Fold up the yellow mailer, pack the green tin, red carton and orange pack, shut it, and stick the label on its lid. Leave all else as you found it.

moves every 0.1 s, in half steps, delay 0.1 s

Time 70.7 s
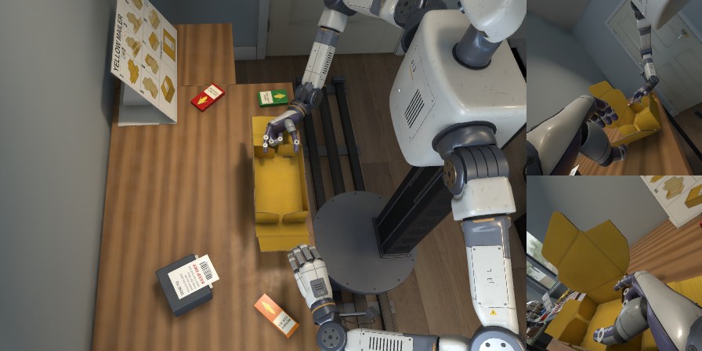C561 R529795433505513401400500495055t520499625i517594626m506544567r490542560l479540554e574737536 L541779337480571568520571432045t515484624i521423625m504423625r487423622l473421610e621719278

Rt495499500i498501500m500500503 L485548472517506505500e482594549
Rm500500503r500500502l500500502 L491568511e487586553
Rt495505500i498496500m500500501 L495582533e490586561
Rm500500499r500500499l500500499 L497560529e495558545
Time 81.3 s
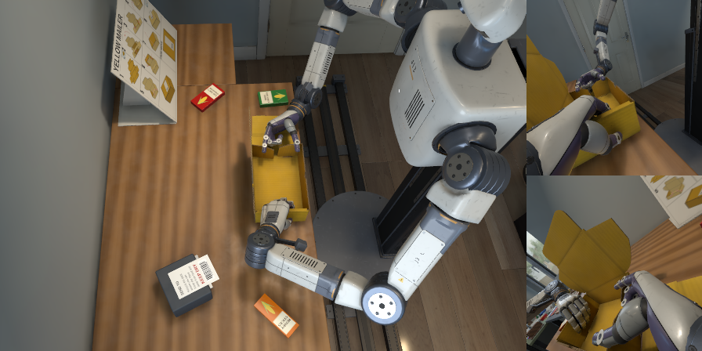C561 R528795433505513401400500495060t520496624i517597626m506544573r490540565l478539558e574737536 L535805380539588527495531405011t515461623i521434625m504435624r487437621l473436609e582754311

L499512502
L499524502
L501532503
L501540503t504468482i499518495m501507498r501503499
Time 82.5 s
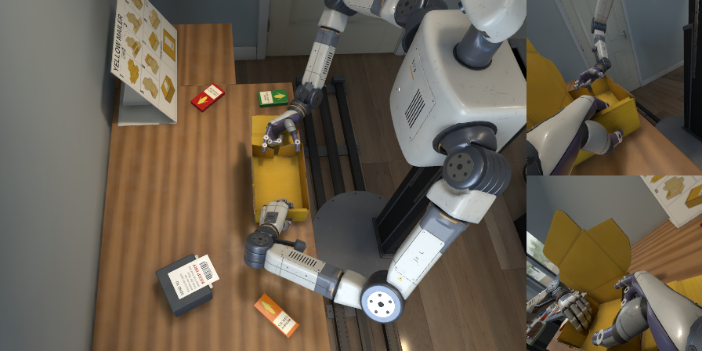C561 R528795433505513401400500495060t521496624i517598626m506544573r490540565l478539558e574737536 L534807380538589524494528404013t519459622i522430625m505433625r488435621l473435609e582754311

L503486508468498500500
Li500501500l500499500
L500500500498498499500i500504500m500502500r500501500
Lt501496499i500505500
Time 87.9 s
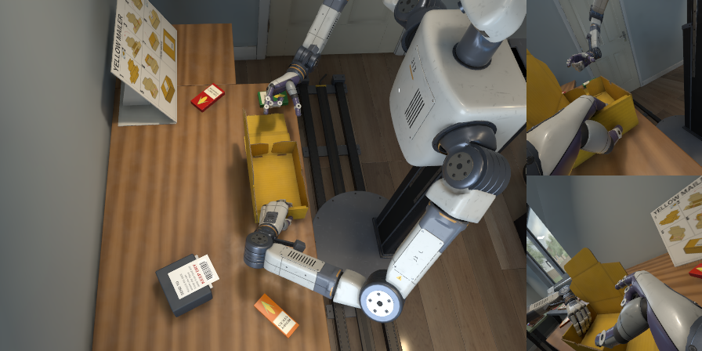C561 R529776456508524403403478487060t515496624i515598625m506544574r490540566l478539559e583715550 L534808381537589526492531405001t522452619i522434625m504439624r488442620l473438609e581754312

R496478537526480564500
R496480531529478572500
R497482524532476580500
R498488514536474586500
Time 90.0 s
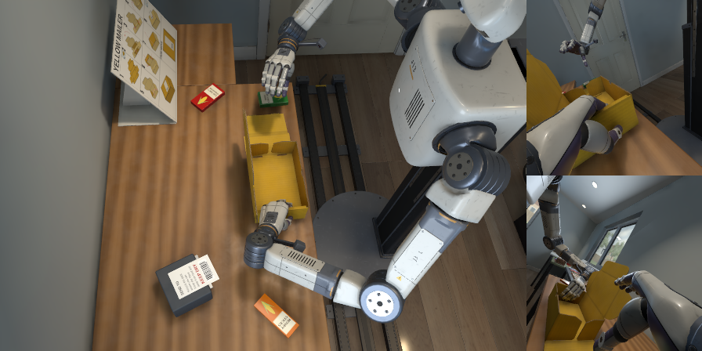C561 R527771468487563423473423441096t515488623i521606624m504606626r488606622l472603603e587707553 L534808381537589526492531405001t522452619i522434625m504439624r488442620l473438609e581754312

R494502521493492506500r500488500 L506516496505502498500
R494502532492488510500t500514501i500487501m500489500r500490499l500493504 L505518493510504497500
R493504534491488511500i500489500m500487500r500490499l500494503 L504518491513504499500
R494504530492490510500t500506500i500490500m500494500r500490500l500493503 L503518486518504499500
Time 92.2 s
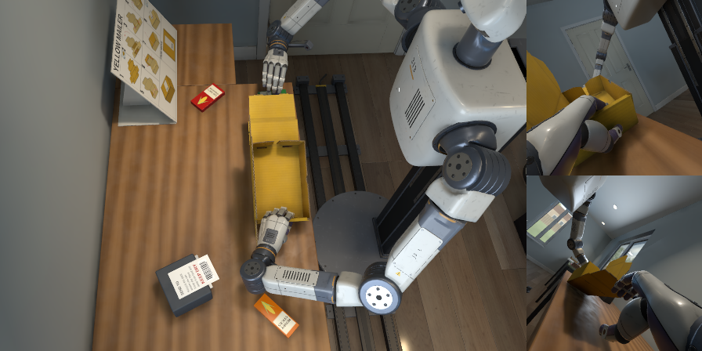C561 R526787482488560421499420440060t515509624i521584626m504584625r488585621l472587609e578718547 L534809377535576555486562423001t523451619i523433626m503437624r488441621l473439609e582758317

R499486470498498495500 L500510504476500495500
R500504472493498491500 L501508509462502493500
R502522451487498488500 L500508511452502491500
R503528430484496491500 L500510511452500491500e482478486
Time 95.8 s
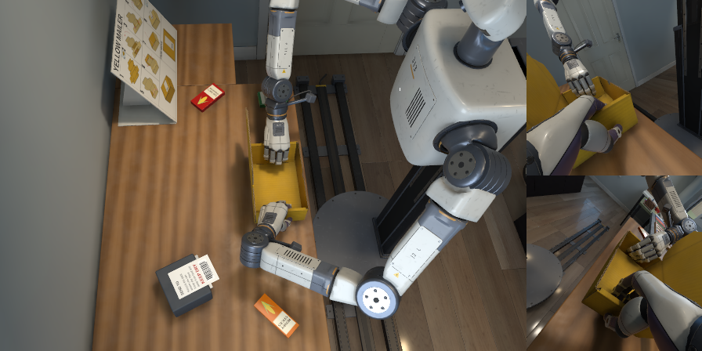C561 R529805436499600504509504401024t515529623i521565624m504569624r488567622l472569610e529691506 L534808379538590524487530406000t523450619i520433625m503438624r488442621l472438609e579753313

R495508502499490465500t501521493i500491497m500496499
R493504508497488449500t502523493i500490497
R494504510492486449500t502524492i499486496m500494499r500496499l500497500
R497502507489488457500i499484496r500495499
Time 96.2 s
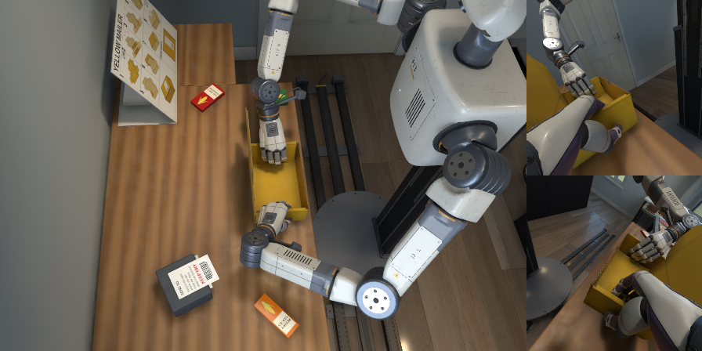C561 R529805436519598504515501401021t515532623i521567625m504567624r488567622l472568610e532701511 L534808379538590523486530406000t523450619i520433625m503438624r488442621l472438609e579753313

R500502506485492472500t501522491i499481494m501492498l500497500
R501502507483496484500t501523491i500479494m501491498r501495499l500498500
R501504507480498492500t500524490i500479493m501491497r501495499l500498500
R502504505479498494500t500524490i500479493m500491498r501495499l501498500
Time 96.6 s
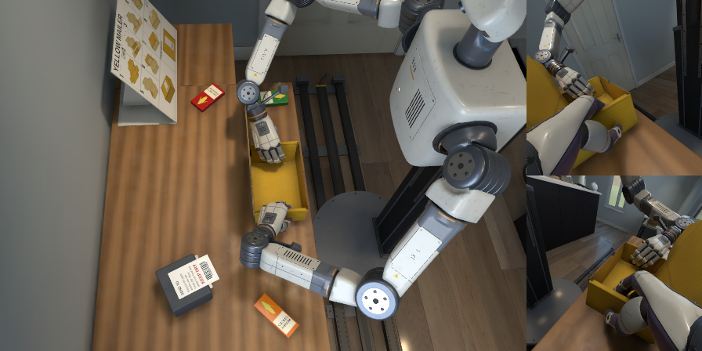C561 R529805437538592496520488403016t516535622i520566625m504565624r487564621l472565610e535711512 L534808379538590524486531406000t523450619i520433625m503438624r488442621l472438609e579753313

R501502503481500494500t501524490i500480493m500493498r500498500l501497500
R500500500481500494500t501523490i500481493r500498500
R499500497485500494500t502524489i499482493m500496499r500498500l500497500
R502502496489500495500t501525488i499481492m500495499
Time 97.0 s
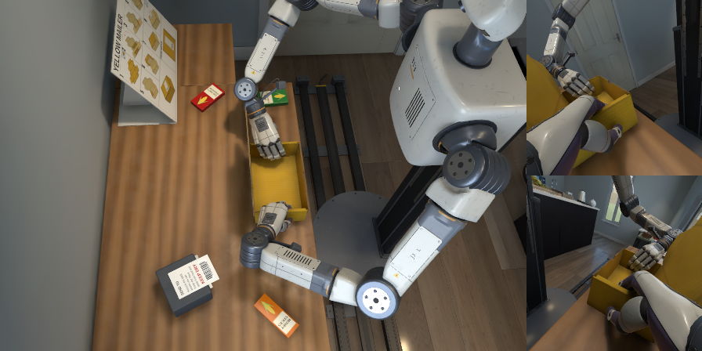C561 R529805438541590484519475405004t516540621i521559624m504558622r488560621l473562610e538716516 L534808379538589524486531406000t523450619i520433625m503438624r488442621l472438609e579753313

Rt501525488i499479491r500498500l500498500
Rm500495498r500498500
hold
hold
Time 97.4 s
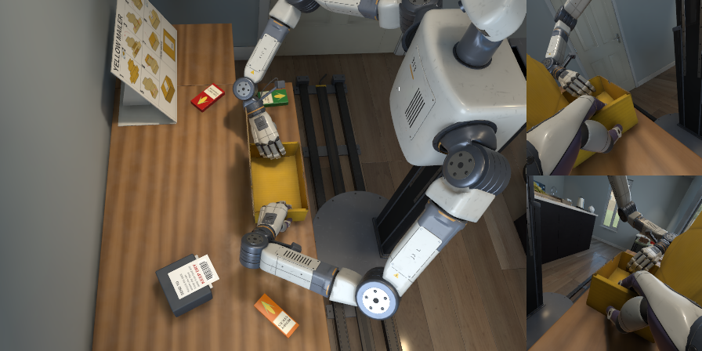C561 R529805438542589480519471406004t516540621i522559625m504557623r488557620l473559610e539718516 L534808379538589524486531406000t523451619i520433625m503438624r488442621l472438609e579753313

Rr500498500
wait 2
R500512496t500525488m501494497r500498499
R502524496
R502530494
R502538494t502528485i497481492m500496498
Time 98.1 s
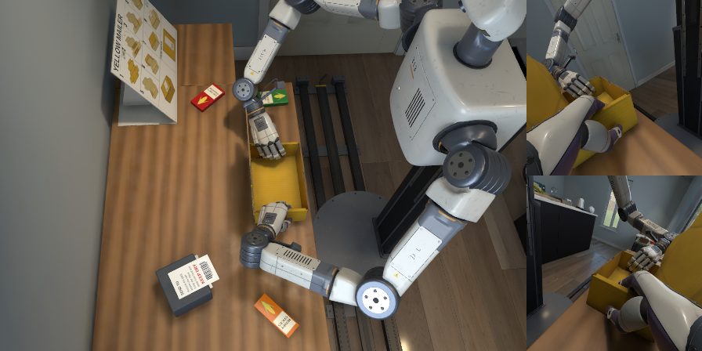C561 R529806438542589480519470406003t517540621i523560625m504557623r488555620l473559610e539719516 L534808379538590523486530406000t523451619i520433625m503438624r488442621l472438609e579753313

R504538495t502527486l500498499
R504534495
hold
hold
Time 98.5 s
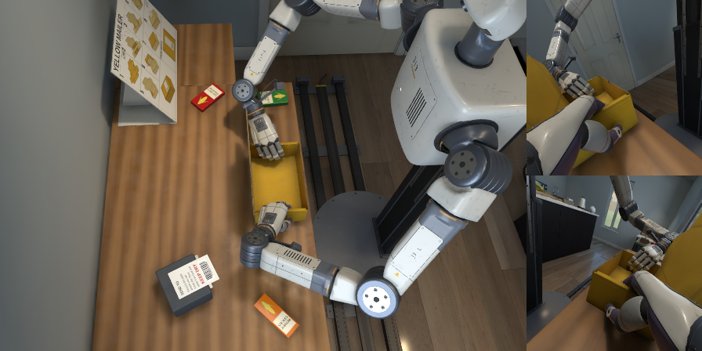C561 R528807438541589480520470407002t521543620i520560625m504558623r488555620l473557609e539720515 L534808379538590523486530406000t522451619i520433625m503438624r488442621l472438609e579753313

R504530495500502496500t499519492i500485495m500496499r500499500 L502518496t498484491i501516495m501505498l500501500
R502528496t499506498i500495499m500499500 L501518498t499495498i500506499m500502500r500501500
R502524496502502496500t500499500i500501500m500501500r500501500l500501500 L501516498t500501500i500499500m500499500r500499500l500499500
R501520498502502496500t499497501i500503500m500503500r500503500l500503500 L503514499501500498500t500503500i499497500m500497500r500496500l500496500
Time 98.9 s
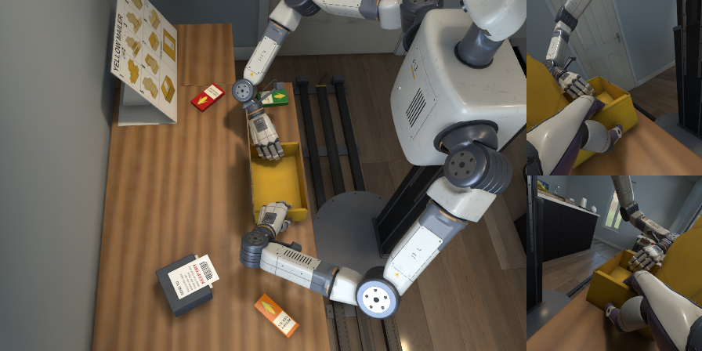C561 R528808438540589480521470407002t522543620i520561625m504558623r488555620l473557609e539720515 L534808379538590523486530406001t523451619i520433625m504438624r488442621l472439609e579753313

R500514500t498496500i500505500m500505500r500506500 L503512499t499505501i499495500m500495500r500495500
R500504500500500494500t495478503i500518500m500516501r500515501l500522500 L503506499t495528504i500483500m500482501r500483501l500481500
R502490501t493460503i500528500m500529502r500530501l501536498 L503496499t493548503i501468498m500472501r500477502l500472499
R500468500t495459503i501532500m500534502r500530502l502541493 L501478498t494541503i501472499r500472501l500473498
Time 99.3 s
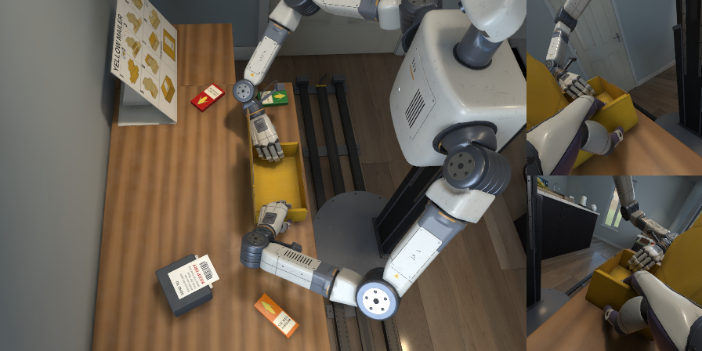C561 R528808438538590480521470407016t521535621i520568626m504565624r488562621l472563609e540720516 L534808379537590524486531406017t522460621i519426625m503431624r488435621l471432609e579754313

R500424500r500526500l501523494e497446523 L501436498499500497500t496523501i501489500l501485498
R500392500501502498500m500512500r500516499l500505498 L500398500i501504501
R503400503499504502500l499499501 L501402498500498500500
R505430509497510503500m500502500 L503430493499494497500r500499499l500499500
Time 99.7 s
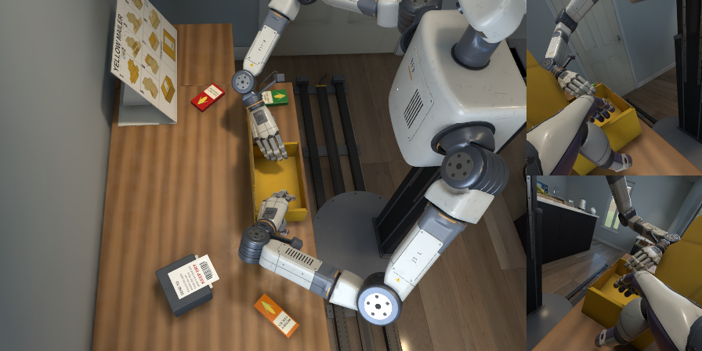C561 R528794438540589480520470407089t516495624i521599626m504598626r488596622l473601604e539711520 L533796379538590523487530406080t515500625i521403625m503407625r488407622l472406607e579750309

R506460517492524510500 L500464478497482497500l500499500
R509480525488540519500 L499490465493470497500
R516488535485558526500 L501500449488454497500e560472442
R520490541484566530500 L503500439486444497500
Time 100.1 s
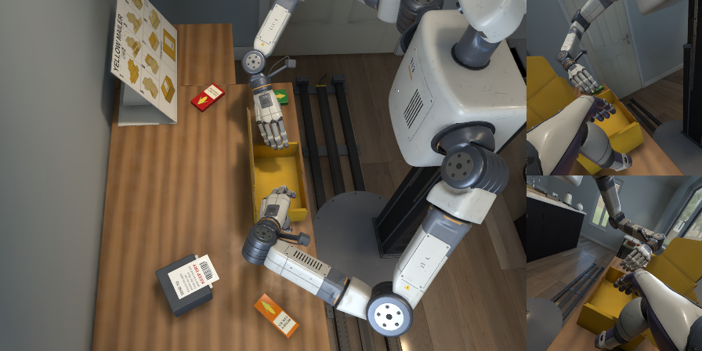C561 R529784441529591470507467406091t515494624i521600626m504600626r488599621l472600605e549704532 L533786375536590525498528404078t515499625i521406626m503407625r488407621l472405607e583747302

R516494535487554523500 L504500448490452498500
R510498523491536516500 L502502464493466497500
R503502514494526510500 L498504473494476498500
R502502516494524509500e548508520 L495504474494476498500
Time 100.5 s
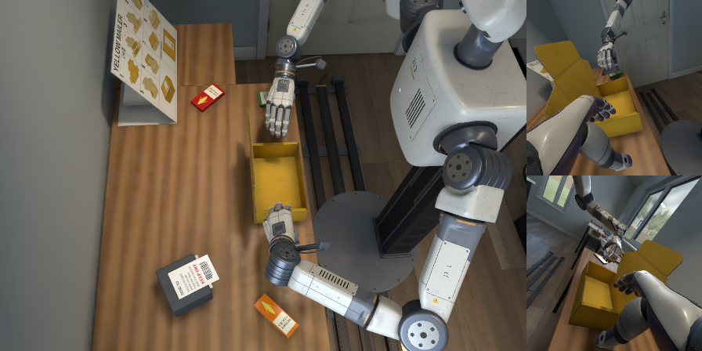C561 R531782447500590456479457412091t515494624i521600626m504600626r488599621l472600605e570706547 L534786365529591529530520407078t515499625i521406626m503407625r488406621l472405607e596740291

R507500516494524509500e547510517 L500500474494476498500
R508500516494526510500e552518515 L502500473494476498500
R507500514494524509500e553522513 L501500477494478500500
R503502514497518507500 L500502478494478500500
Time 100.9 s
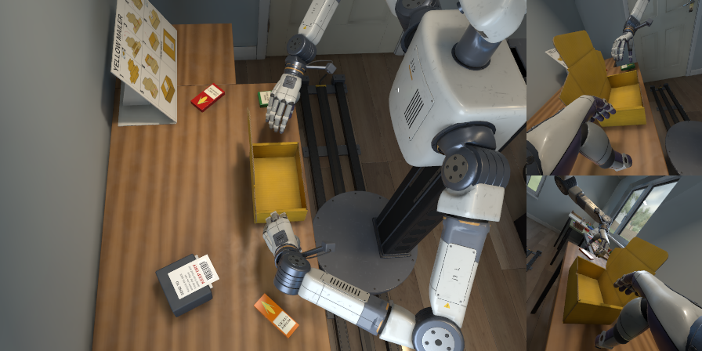C561 R531782450486588454466452419091t515494624i521600626m504600626r488599621l472600605e581709551 L533786359526592530546515413078t515499625i521406626m503407625r488406621l472405607e602736287

R500502511498516506500 L499502480496480498500
R503500510498516504500 L499502480496480498500
R502500512498516504500 L499500480496480498500
R502500512498516506500 L500500478494480498500
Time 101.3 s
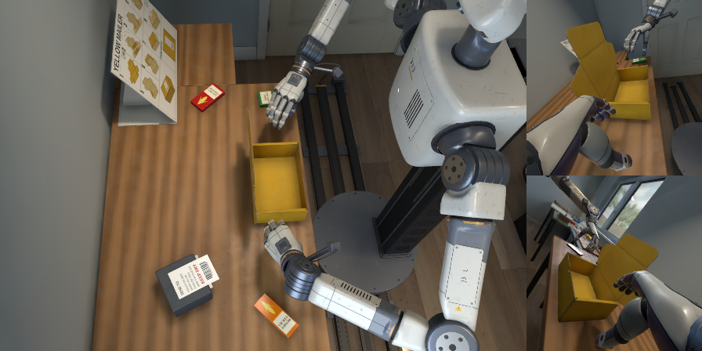C561 R531782452477586455458449425091t515494624i521600626m504600626r488599621l472600605e590713552 L533786355522593530559512420078t515499625i521406626m503407625r488406621l472405607e606732284

R503502510496516505500 L499500480494480498500
R503502510497516503500 L499500480496480500500
R498502514500518500500 L500500474494476500500
R494500521504526495500e584556478 L499502465491464496500
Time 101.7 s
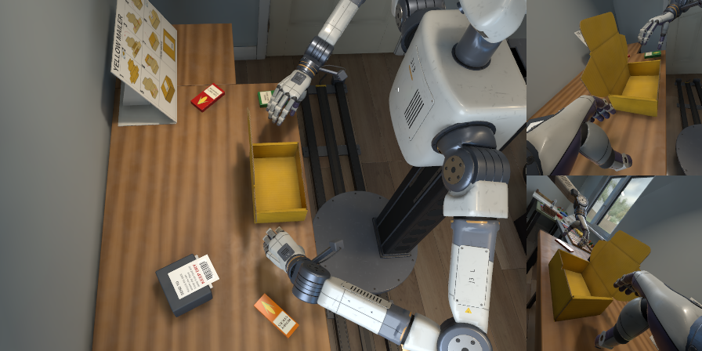C561 R532782454469584456451446431091t515494624i521600626m504600626r488599621l472600605e601719552 L533786351518594530570509429078t515499625i521406626m503407625r488406621l472405607e610727281

R489500528509532489500e602578461 L498502456489454495500
R485500533516534481500 L499500454488452497500
R471500536527534470500 L498500458488452497500
R462502536533534462500 L494500461488450497500
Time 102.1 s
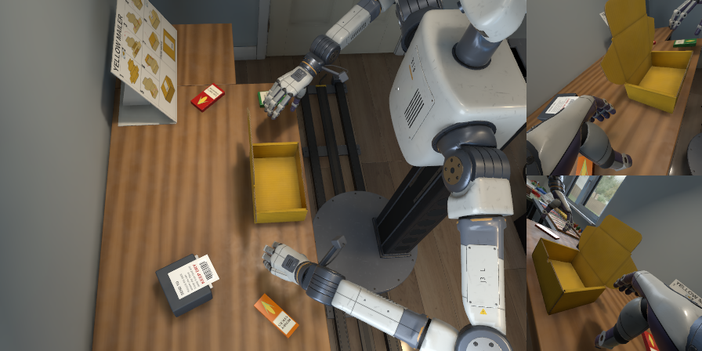C561 R530782460469589468434455440091t515494624i521600626m504600626r488599621l472600605e619734545 L532787342512596527588503453078t515499625i521406626m503407625r488406621l472405607e615717278

R461502538532528463500 L491502459487446495500
R469506544527518470500 L488502456487442495500
R485506548519494480500 L486502455484438496500
R498506547511468489500 L485502457484436498500
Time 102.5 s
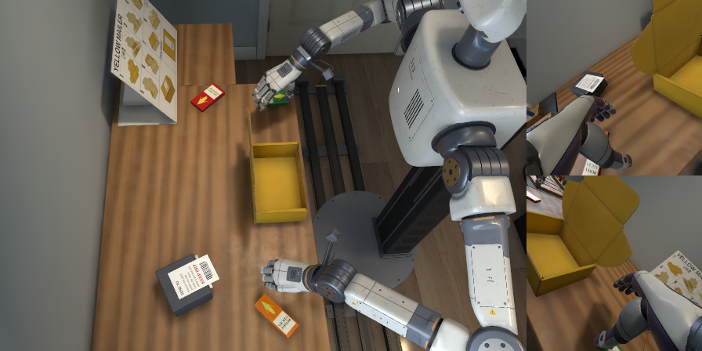C561 R523783469488599493416486448091t515494624i521600626m504600626r488599621l472600605e612745539 L530787333506597522599497489078t515499625i521406626m503407625r488406621l472405607e618713276

R504506545506446496500 L485502457484438498500
R504508543505432498500e456400549 L483506456484440496500
R502508542505426498500e462438525 L484520459485442494500
R503510540503424497500e467482506 L484534459487442495500
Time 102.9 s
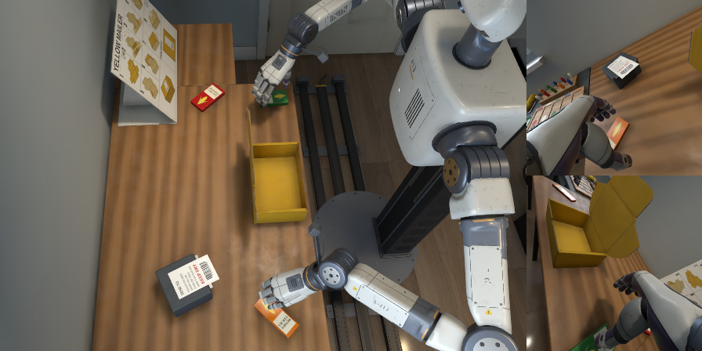C561 R524785479495600497437495422091t515494624i521600626m504600626r488599621l472600605e603726550 L527787324500599512594496533078t515499625i521406626m504407625r488406621l472405607e618721279

R506518539503426499500 L488558461486444497500
R506532539503430497500 L488586461484444496500
R505558541503436497500 L492578471489458495500
R502586538505440498500 L496540488494480498500
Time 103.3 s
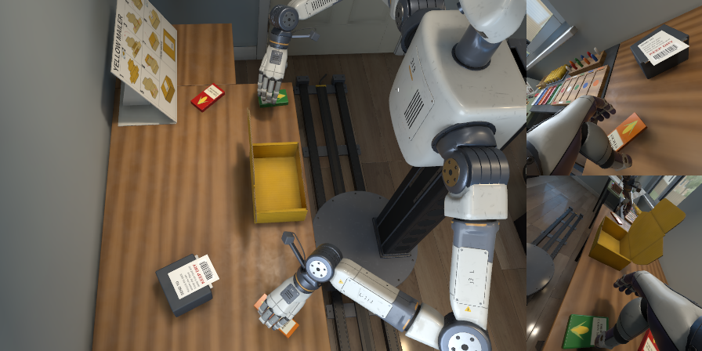C561 R525789487498600498485498401091t515494624i521600626m504600626r488599621l472600605e597726549 L524798315499600503573499568078t515499625i521406626m503407625r488406621l472405607e614739287

R505576526503456497500 L499510497
R502536512
R501508503502494501500
hold
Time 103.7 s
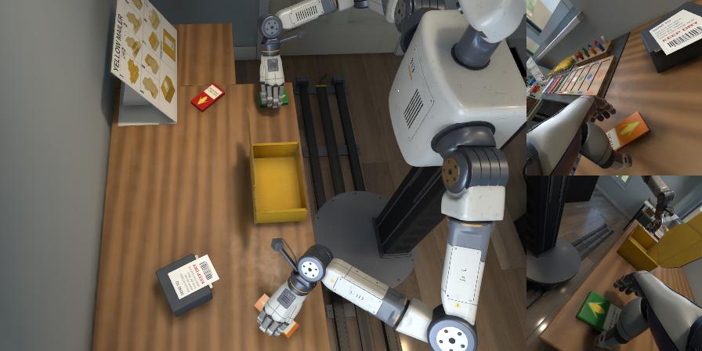C561 R525802493500600499515499401091t515494624i521600626m504600626r488599621l472600605e592735544 L524803313500600500567500574078t515499625i521406626m503407625r488406621l472405607e613744291

hold
R502522505500504500500t500506500i500496500m500496500r500494500l500497501 L500502500
R503544508500506500500
R504542506t499506500i500496500m500496500r500494500l500498501
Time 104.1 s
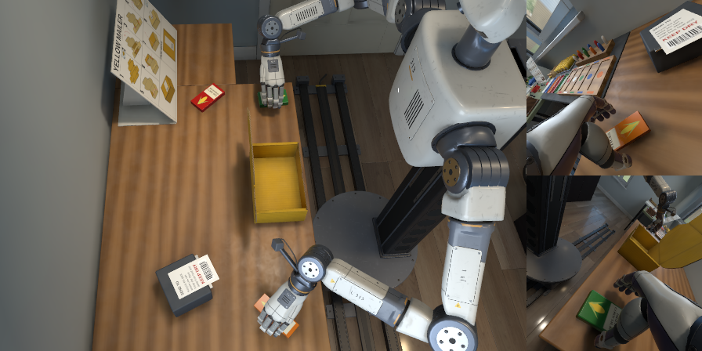C561 R526803493500600500515500401089t516495624i521599626m504599626r488598621l472599605e592736543 L524804313500600500567500574078t515499625i521406626m503407625r488406621l472405607e613744291

R501524503t499505500i500496500m500496500r500494500l500496502
R501510498t499506500i500496500m500496500r500494500l500486503
Ri500496500m500496500r500494500l500498501
Rt500505500i500496500m500495500r500494500l500497501
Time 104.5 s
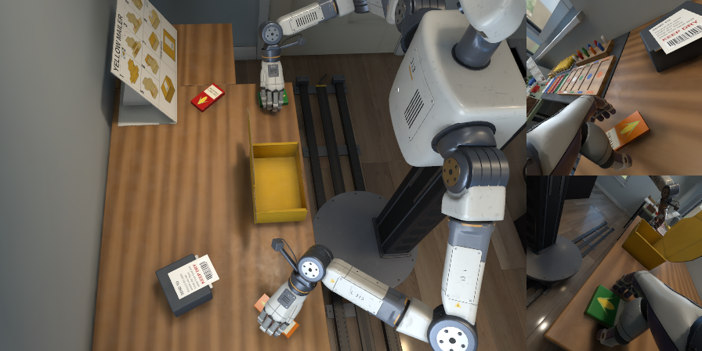C561 R526809494500600500513500401075t515503624i521593626m504594626r488590621l472592608e593739542 L524804313500600500567500574078t515499625i521406626m503407625r488406621l472405607e613744291

Rt500505500i500496500m500495500r500494500l500494500
Rt500505500i500496500m500495500r500495500l500492501
Rt500505500i500496500m500495500r500495500l500495500
Rt500504500i500496500m500495500r500495500l500495500
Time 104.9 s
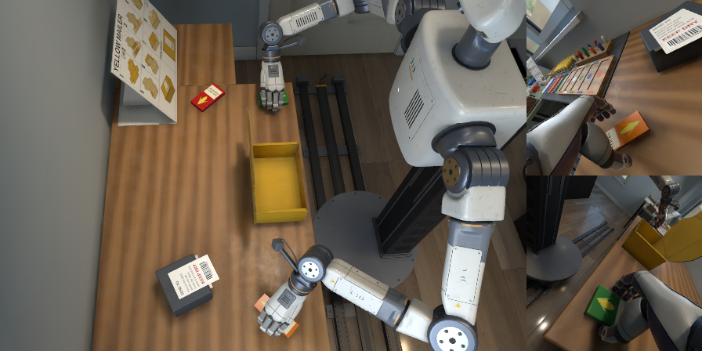C561 R526809494500600500513500401064t515509624i521588626m504588626r488583621l472583609e593739542 L524804313500600500567500574078t515499625i521406626m503407625r488406621l472405607e613744291

Rt500499500i500496500m500495500r499500500
Rt500499500i500496500m500495500l500495500
Ri500496500m500495500r500501500l500495500
Ri500495500m500494500l500495500
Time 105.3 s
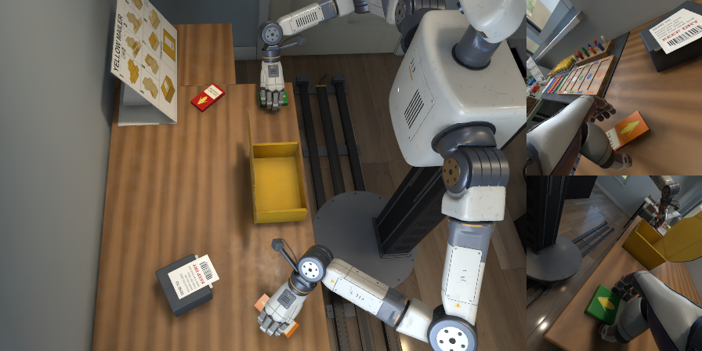C561 R526809494500600500513500401058t515509624i521583626m504582626r487581621l472578609e593739542 L524804313500600500567500574078t515499625i521406626m503407625r488406621l472405607e613744291

R502498501i500495500m500500499l500495500
Ri500495500l500495500
Ri500498500l500495500
Rt500507500i500498500m500497500l500503500
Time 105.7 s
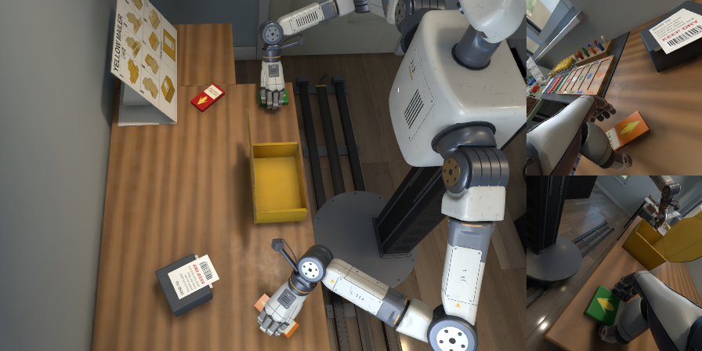C561 R526809494500600500513500401057t515508624i521578626m504580625r488582621l472572609e593738542 L524804313500600500567500574078t515499625i521406626m503407625r488406621l472405607e613744291

Rt501513499i500495499m500495500r500499500
Rt501517499i500493499m500494500r500498500
R500486500i500492499
R500460500t501516499i500490499m500493499r500498500l500499500
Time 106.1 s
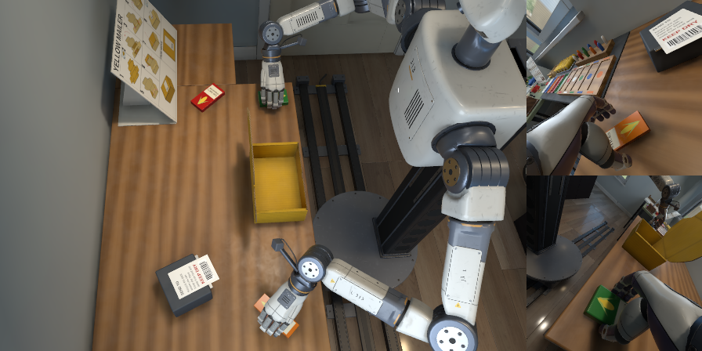C561 R526809494500600500513500401054t515510624i521579626m504579625r488581621l472575609e593738542 L524804313500600500567500574078t515499625i521406626m503407625r488406621l472405607e613744291

R499424487
R499392465
R498394435500502500500
R497430410
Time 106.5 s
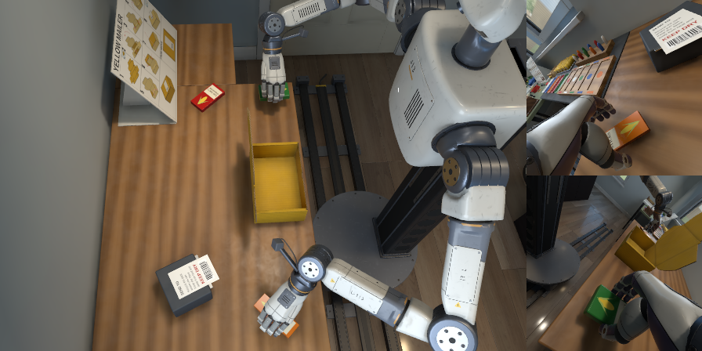C561 R526795491500600500513500401053t515510624i521578626m504578626r488580621l472574609e592732545 L524804313500600500567500574078t515499625i521406626m503407625r488406621l472405607e613744291

R496466382501502498500
R495484353500504500500
R492490333
R494494323498504499500
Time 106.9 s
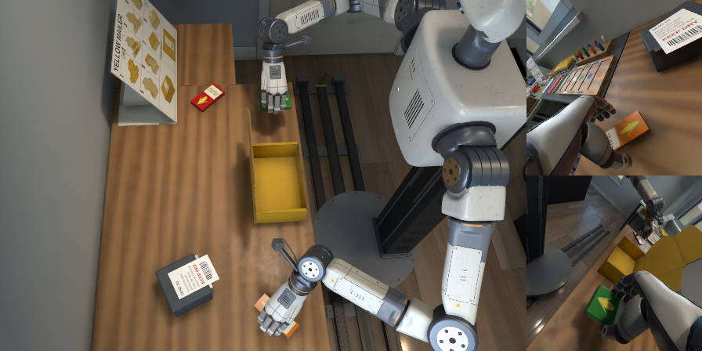C561 R526785467500600501511501401053t515510624i521578626m504578626r488580621l472574609e584740539 L524804313500600500567500574078t515499625i521406626m503407625r488406621l472405607e613744291

R495494325
R496496339
R496496376499502502500
R498500415
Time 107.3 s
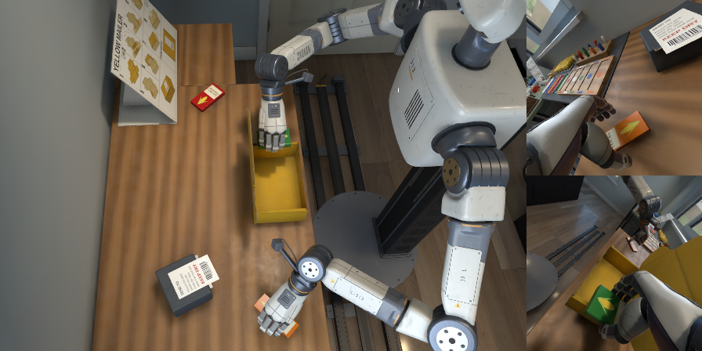C561 R524784432501600501510500400053t515510624i521578626m504578626r488580621l472574609e568753517 L524804313500600500567500574078t515499625i521406626m503407625r488406621l472405607e613744291

R499522454
R500562483
R501590498
R501602503t499516499r500498500
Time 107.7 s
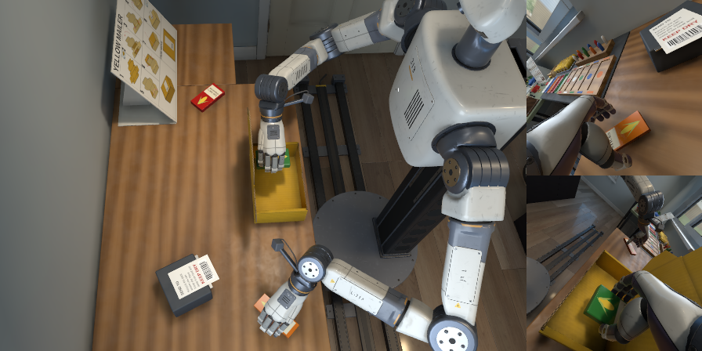C561 R524789419500600501509501400053t515510624i521578626m504578626r488580621l472574609e565758507 L524804313500600500567500574078t515499625i521406626m503407625r488406621l472405607e613744291

R499586502
R500562500
R500532500499502502500
hold
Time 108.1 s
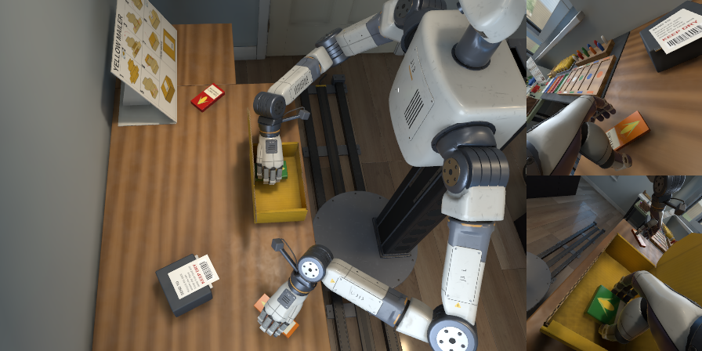C561 R524807420500600500509500400053t515510625i521578626m504578626r488579621l472574609e570761506 L524804313500600500567500574078t515499625i521406626m503407625r488406621l472405607e613744291

hold
hold
hold
Rt500508499i500496499m500497499r500499500
Rt500501500i500500501m500499500r500499500
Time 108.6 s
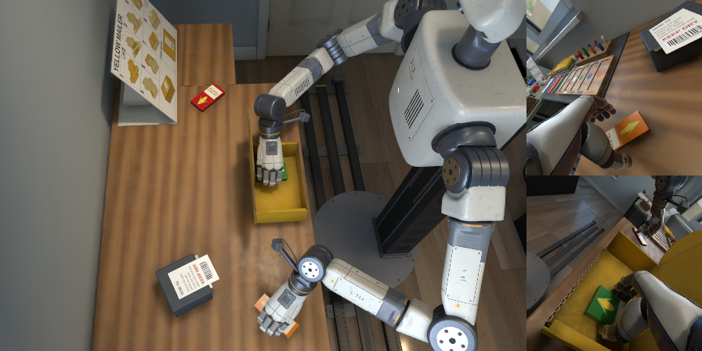C561 R524808420499600500508500400053t514510625i521578626m504578625r488579621l472574609e571762506 L524804313500600500567500574078t515499625i521406626m503407625r488406621l472405607e613744291

Rt500498500i500502500m500502500r500502500l500502500
Rt500496500i500504500m500505500r500505500l500505500
Rt500491500i500513499m500513500r500512500l500514500
Rt500483499i500519500m500520500r500519500l500521497
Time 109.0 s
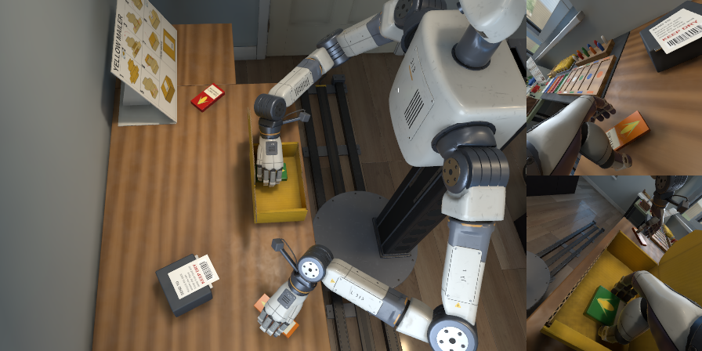C561 R524808420499600500508500400060t514506625i521581626m504582626r488582621l472577609e571762506 L524804313500600500567500574078t515499625i521406626m503407625r488406621l472405607e613744291

Rt500489500m500516500l501517496
Ri500509500
Rl500505498
Rt501501500
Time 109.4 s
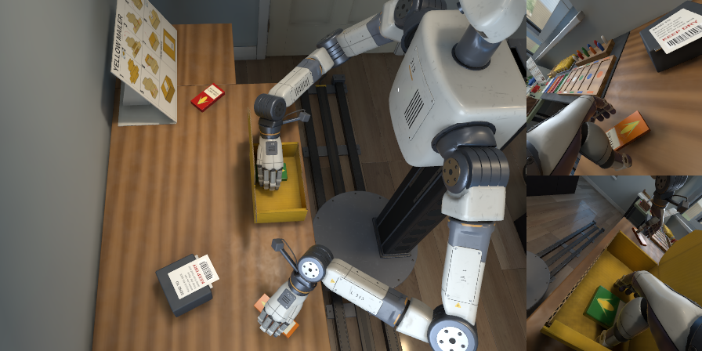C561 R524808420499600500508500400091t514493624i521600626m504599626r487599621l473594607e571762506 L524804313500600500567500574078t515499625i521406626m503407625r488406621l472405607e613744291

R500480500l499505498
R500446500
R502410496
R506386490
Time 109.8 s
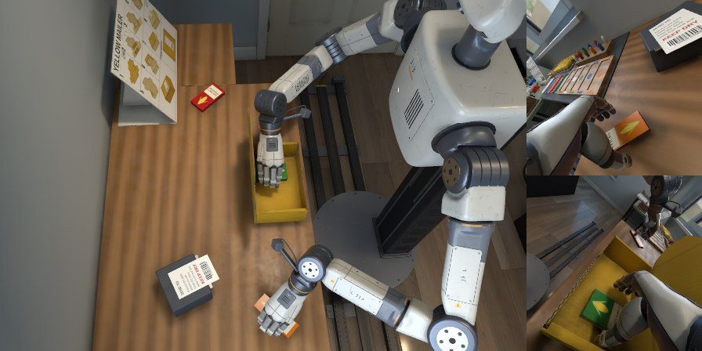C561 R524801420499600500508500400091t515494624i521600626m504600626r487599621l472599605e569761507 L524804313500600500567500574078t515499625i521406626m503407625r488406621l472405607e613744291

R516402509501508498500e490484513
R527448550501524498500
R537488599501546498500
R544502641500566500500
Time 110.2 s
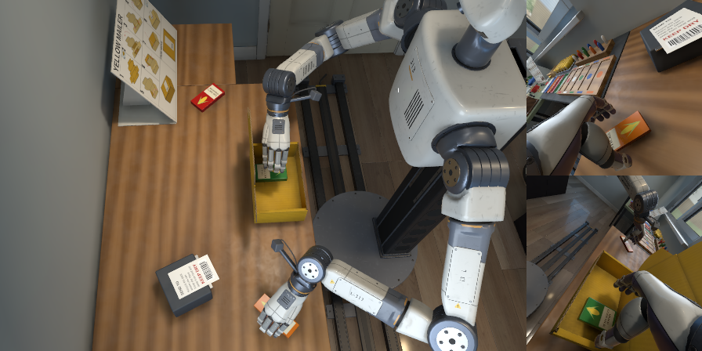C561 R528785425500600500496500400091t515494624i521600626m504600626r487600621l472600605e569757511 L524804313500600500567500574078t515499625i521406626m503407625r488406621l472405607e613743291

R537500649500574500500e639444625
R520500627500574500500
R493502598500572500500
R467502582500570500500
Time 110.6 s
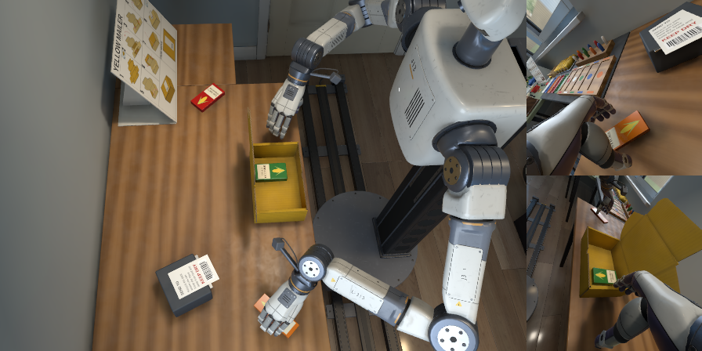C561 R534785453500600500447500415091t515494624i521600626m504600626r487600621l472600605e595747535 L524803314500600500567500574078t515499625i521406626m503407625r488406621l472405607e613743291

R443502572503570499500
R422504565503574499500
R408506558500574500500
R397504551500574500500
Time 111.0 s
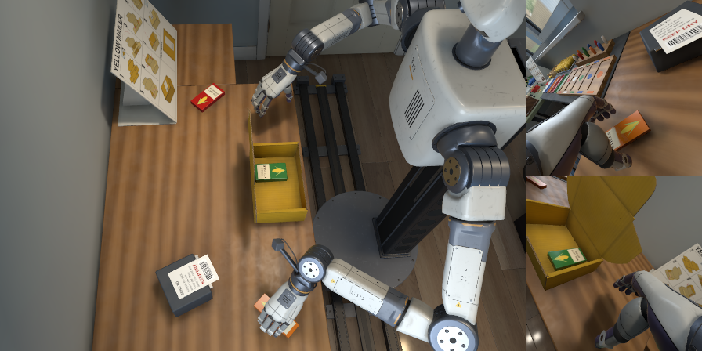C561 R521785468500600500412500452091t515494624i521600626m504600626r488600621l472600605e603747537 L524804313500600500567500574078t515499625i521406626m503407625r488406621l472405607e613743291

R391504546502572501500
R386506542502570501500
R385506540502568501500
R389506535502564501500
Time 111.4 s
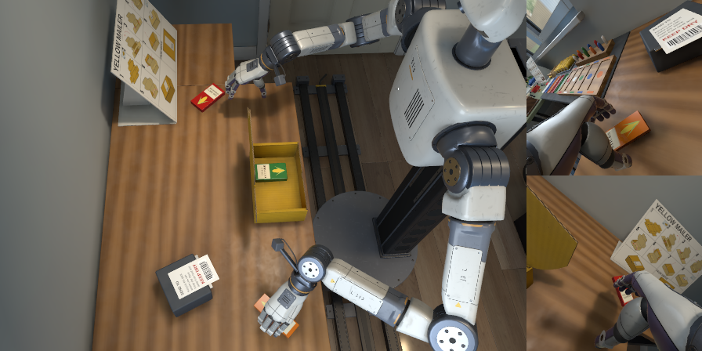C561 R499786478500600499400500502091t515494624i521600626m504600626r488600621l472600605e593759523 L524804313500600500567500574078t515499625i521406626m503407625r488406621l472405607e613743291

R398508532502560501500
R410508530502554501500
R422518529500550500500
R435534528500544500500
